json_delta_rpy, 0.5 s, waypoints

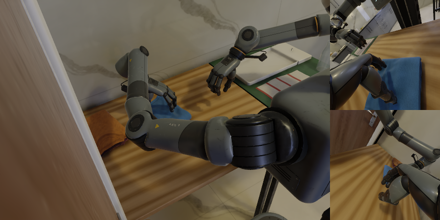R 482 -28 115, 0 15 -99, -3 99 15, 23, tips 17 27 124, 25 66 125, 6 66 125, -14 67 121. L 588 200 61, -2 -1 -100, 58 81 -2, 86, tips 17 5 124, 28 -95 125, 6 -99 125, -17 -99 121. Base. Camera -167 512 766, 69 -30 -66, -48 -87 -10

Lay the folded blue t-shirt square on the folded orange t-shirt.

{"right": {"position": {"x": -0.2, "y": 0.4, "z": -0.1}, "rotation": {"roll": 0.1, "pitch": 0.3, "yaw": 0.3}, "thumb": {"thumb_x": -0.2, "thumb_y": 0.5, "thumb_z": 0.6}, "index": {"index_x": -0.2, "index_y": 0.4, "index_z": 0.1}, "middle": {"middle_x": 0.0, "middle_y": -0.2, "middle_z": 0.2}, "ring": {"ring_x": -0.4, "ring_y": 0.0, "ring_z": 0.0}}, "left": {"position": {"x": -10.8, "y": -2.9, "z": 10.8}, "rotation": {"roll": -0.2, "pitch": 0.1, "yaw": 17.8}, "grip": 0.55, "thumb": {"thumb_x": -0.2, "thumb_y": -16.2, "thumb_z": 0.0}, "index": {"index_x": -0.8, "index_y": 12.9, "index_z": -0.1}, "middle": {"middle_x": 0.0, "middle_y": 16.5, "middle_z": -0.1}, "ring": {"ring_x": 1.9, "ring_y": 16.2, "ring_z": -0.3}}}
